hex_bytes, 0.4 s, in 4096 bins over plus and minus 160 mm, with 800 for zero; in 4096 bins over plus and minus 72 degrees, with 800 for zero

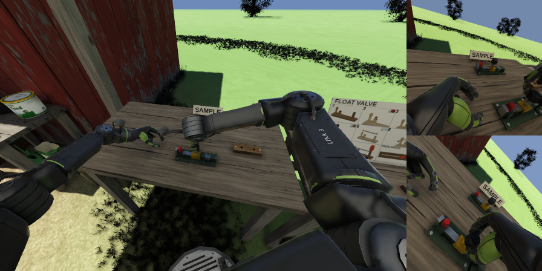R -35 455 412, 3 100 0, 2 0 100, 26, tips 15 26 124, 24 67 125, 6 68 125, -10 43 56, -22 42 51. L -214 479 468, 76 64 -15, -20 1 -98, 34, tips 15 -22 124, 24 -72 126, 6 -72 126, -10 -41 66, -21 -40 60. Base. Head -18 43. Camera 536, 0 68 73, 100 0 0

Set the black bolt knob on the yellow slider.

8068028038277FDD9BE128008008008008008008008008008008008008008008007FC8017FD800800800A42800800800800800800800800800800800800800800800800800800800800
